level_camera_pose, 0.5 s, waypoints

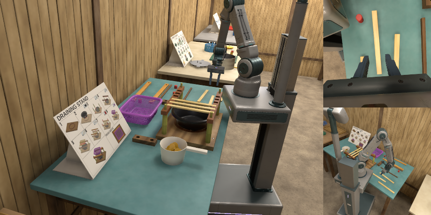R 381 646 1767, -11 94 -33, -95 0 30, 38. Base. Camera 771, 2 43 90, 100 -4 0
R595661692489594467405500530038 B500500500

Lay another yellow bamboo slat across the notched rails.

R595689692489594467405500530038
